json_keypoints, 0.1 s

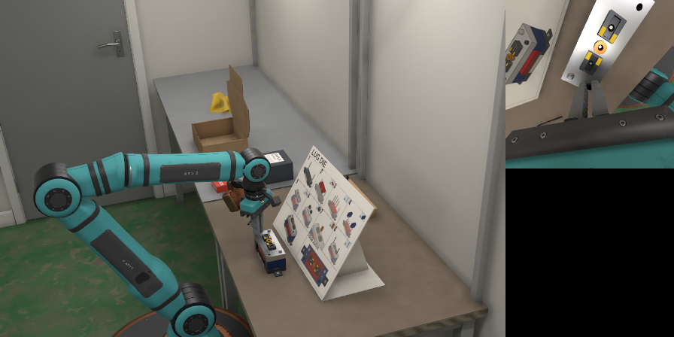R 288 82 76, 0 0 -100, -52 -85 0, 8. Base. Camera 360 -1512 1108, -4 89 -46, 100 1 -6
{"arm": {"points": [288.0, 82.0, 195.6, 295.3, 94.2, 75.6, 280.5, 70.1, 75.6]}, "base": [0.0, 0.0, 0.000]}

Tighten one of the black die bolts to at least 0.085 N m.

{"arm": {"points": [288.0, 81.8, 195.0, 296.9, 86.8, 75.0, 279.0, 77.1, 75.0]}, "base": [0.2, -0.1, 0.000]}
